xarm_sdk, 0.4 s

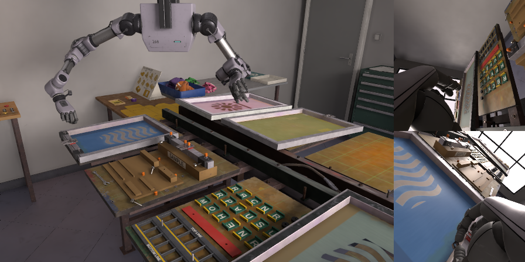R 317 -501 91, -1 2 -100, 59 81 1, 0, tips 15 36 108, 22 55 110, 5 44 68, -12 41 60, -27 39 54. L 427 413 282, 42 53 -74, -90 36 -26, 96, tips 15 12 123, 26 -105 124, 5 -106 125, -16 -106 122, -40 -102 103. Base. Camera 1821 337 668, -93 -9 -36, -10 100 0
right.set_servo_cartesian([317.1, -500.9, 91.4, 179.5, -0.9, 143.8])
right.set_gripper_position(0)
right.move_thumb(15.0, 36.3, 108.1)
right.move_index(21.6, 55.4, 109.5)
right.move_middle(5.0, 43.7, 67.8)
right.move_ring(-11.5, 41.3, 60.2)
right.move_little(-27.4, 38.8, 54.5)
left.set_servo_cartesian([426.7, 413.3, 281.8, -160.9, 38.7, -99.7])
left.set_gripper_position(850)
left.move_thumb(15.0, 12.0, 123.1)
left.move_index(25.9, -105.4, 124.4)
left.move_middle(5.0, -106.2, 125.3)
left.move_ring(-16.1, -106.3, 121.7)
left.move_little(-39.7, -102.0, 103.2)
base.move(0.0, 0.0, 0.0)

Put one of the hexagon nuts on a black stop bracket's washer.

right.set_servo_cartesian([311.3, -557.7, 79.2, 180.0, -4.7, 143.8])
right.move_thumb(15.4, 39.0, 107.0)
right.move_index(21.6, 53.8, 108.8)
right.move_middle(5.0, 43.6, 67.2)
right.move_ring(-11.5, 41.3, 60.3)
right.move_little(-27.1, 38.1, 54.1)
left.set_servo_cartesian([426.9, 413.3, 282.0, -160.8, 38.8, -99.7])
base.move(0.1, 0.1, 0.0)
